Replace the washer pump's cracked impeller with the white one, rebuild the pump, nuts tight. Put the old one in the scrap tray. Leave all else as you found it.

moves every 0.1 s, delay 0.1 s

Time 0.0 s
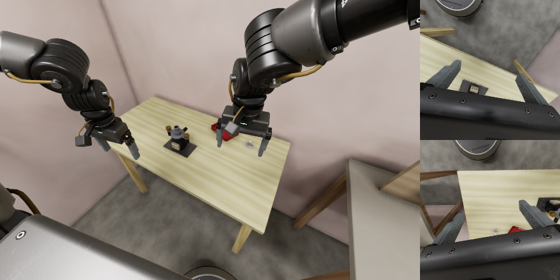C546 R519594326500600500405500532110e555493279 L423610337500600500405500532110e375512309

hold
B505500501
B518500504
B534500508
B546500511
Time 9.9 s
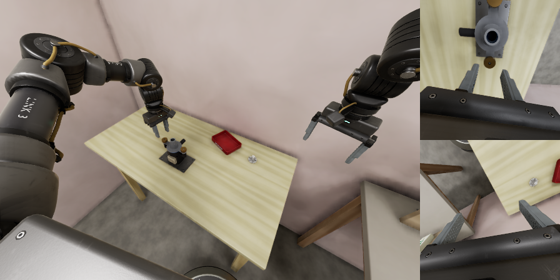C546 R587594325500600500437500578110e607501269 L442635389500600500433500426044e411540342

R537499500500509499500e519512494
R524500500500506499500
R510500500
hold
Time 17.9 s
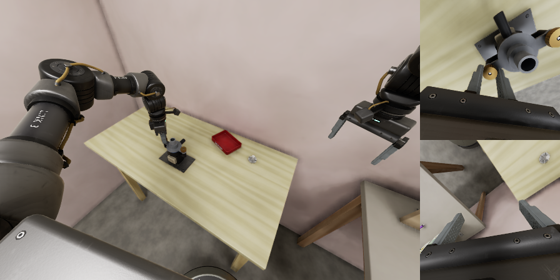C546 R603594325500600500448500585110e616506265 L442646389500600500534500406026e410552343

L500500500501433500500e496509499
L500500500500433500500e499502500
L500500500500433500500e501499500
L500500500500433500500e500499500
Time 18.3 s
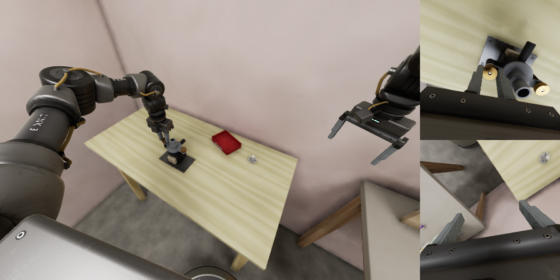C546 R603595325500600500448500585110e616506266 L442646389500600500594500467026e408556343

L500500500500432500500e499499500
L500500500500433500500
L500500500500433500500e500499500
L500500500500433500500
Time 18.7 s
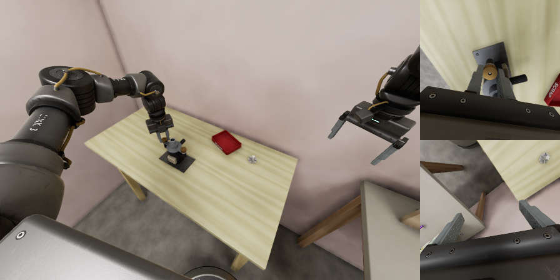C546 R603595325500600500448500585110e616506266 L442646389500600500584500553026e408556343

L500500500500433500500e500497500
L500500500500432500500
L500500500500433500500e500498500
L501500500500432500500e501500500
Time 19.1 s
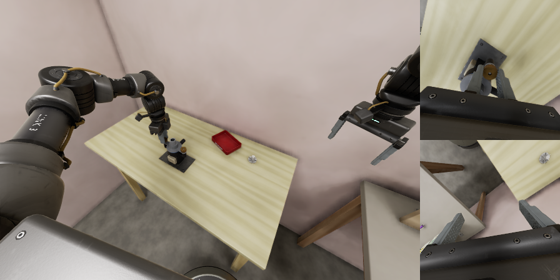C546 R603595325500600500448500585110e616506266 L442646389500600500500500600026e408556343

L501500500500433500500e501499500
L501500500500432500500e501499500
L500500500500433500500e499500500
L500500500500433500500e500498500
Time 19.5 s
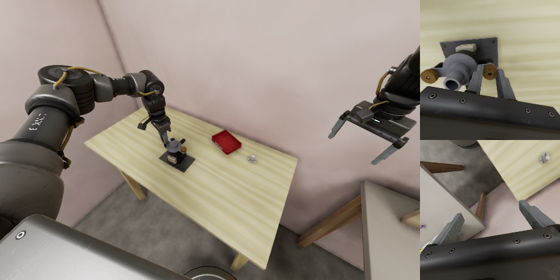C546 R603594325500600500448500585110e616506265 L442645389500600500429500570026e408555343

L500500500500433500500
L500500500500432500500
L500500501500441500510e499507500
L500500501500482500509
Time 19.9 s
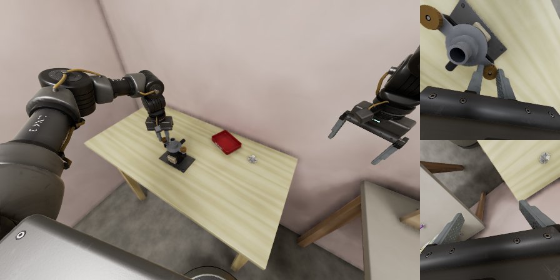C546 R603594325500600500448500585110e616506265 L442646389500600500402500480026e408557343

L500500500500529500500
L500500500500559500500
L500500500500566500500
L500499500500567500500e505486501
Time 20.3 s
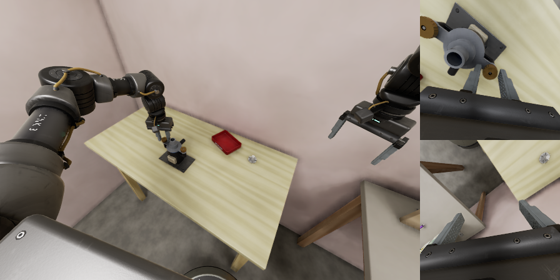C546 R603594325500600500448500585110e616506265 L442646389500600500403500525035e408556343

L500499500500567500500
L500499500500567500500
L500500499500568500500
L500500500500568500500e502495500
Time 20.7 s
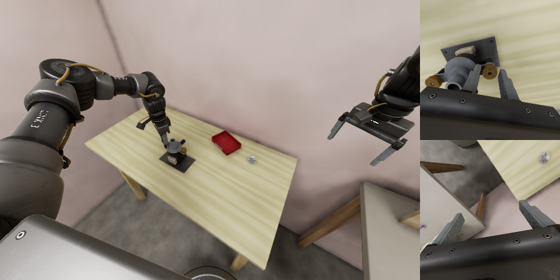C546 R603595325500600500448500585110e616506266 L442647389500600500459500591035e410552343

L500500500500567500500e501501500
L500500500500567500500e499504500
L500499500500566500500
L500500500500567500500e500500500
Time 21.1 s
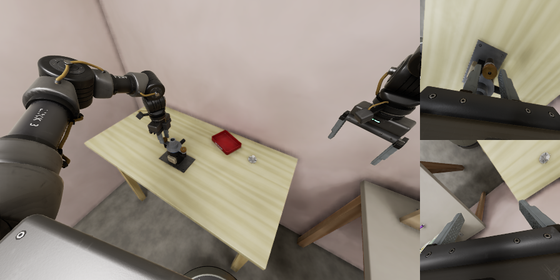C546 R603595325500600500448500585110e616506265 L442646389500600500546500589035e410551343

L500500499500567500500e500502500
L500500500500567500500
L500500500500567500500e500499500
L500500500500567499500
